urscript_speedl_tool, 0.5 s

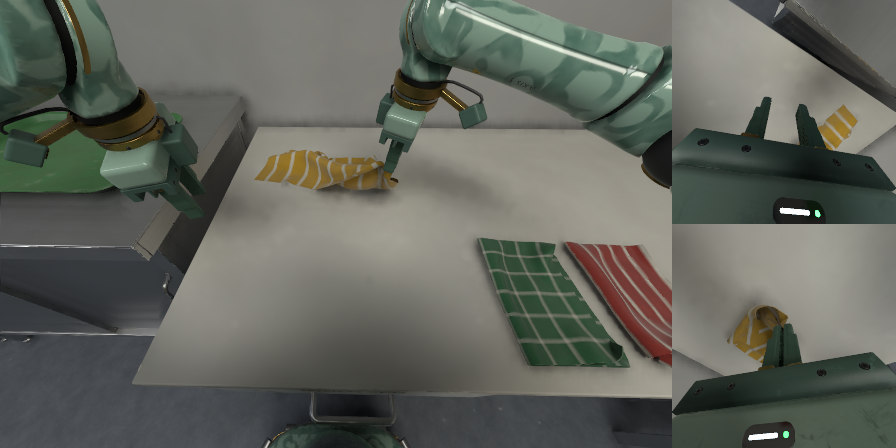R 105 253 361, -7 99 12, -44 7 -89, 2. L -218 240 250, 0 99 17, -25 -16 95, 36. Base. Head 0 50. Camera 1194, 0 77 64, 100 0 0

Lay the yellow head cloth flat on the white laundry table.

speedl(in_tool([-0.031, 0.011, 0.004, -0.01, 0.00, -0.05]), a=5) # right
rq_move(246) # right
speedl(in_tool([0.000, 0.000, 0.000, 0.00, 0.00, 0.00]), a=5) # left
rq_move(172) # left
set_base([0.000, -0.006, -0.052])
set_head([0.00, 0.00])
